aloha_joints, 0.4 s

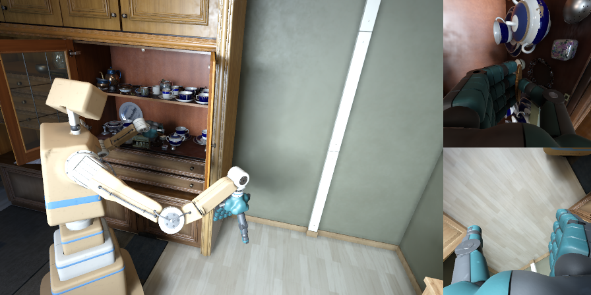R joints 48 42 72 -142 116 91, 621 -463 776, 0 0 -100, -1 100 0, 156, tips 0 -96 181, 43 93 184, 14 93 184, -14 93 184, -43 93 184. L joints 22 43 123 -4 -103 56, 580 497 905, 57 65 -50, -33 -39 -86, 0, tips 0 15 179, 43 -11 183, 14 -11 183, -14 -11 183, -43 -11 183. Torso joints 345. Camera 13 -1235 1618, 50 76 -41, 85 -53 6
[0.390, 0.758, 2.152, -0.073, -1.803, 0.975, 0.00, 0.000, 0.015, 0.179, 0.043, -0.011, 0.183, 0.014, -0.011, 0.183, -0.014, -0.011, 0.183, -0.043, -0.011, 0.183, 0.830, 0.731, 1.263, -2.478, 2.028, 1.592, 1.00, 0.000, -0.096, 0.181, 0.043, 0.093, 0.184, 0.014, 0.093, 0.184, -0.014, 0.093, 0.184, -0.043, 0.093, 0.184, 0.345]

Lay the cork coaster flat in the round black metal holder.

[0.368, 0.803, 2.083, 0.061, -1.760, 1.071, 0.00, 0.000, 0.000, 0.172, 0.043, -0.004, 0.180, 0.014, -0.004, 0.180, -0.014, -0.004, 0.180, -0.043, -0.004, 0.180, 0.830, 0.731, 1.262, -2.478, 2.027, 1.591, 1.00, 0.000, -0.096, 0.181, 0.043, 0.093, 0.184, 0.014, 0.093, 0.184, -0.014, 0.093, 0.184, -0.043, 0.093, 0.184, 0.345]
